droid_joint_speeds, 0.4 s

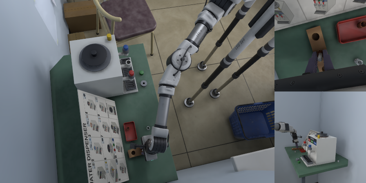R joints -30 82 -104 33 -94 72 -108, 762 499 34, 20 -3 -98, -10 -99 1, 17. Torso joints 676. Base. Camera 868 558 1121, -15 -32 -94, -95 30 5

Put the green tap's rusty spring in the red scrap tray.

[0.06, 0.08, 0.01, 0.13, 0.01, 0.06, 0.05, 0.91, 0.000, 0.000, 0.000, 0.000]
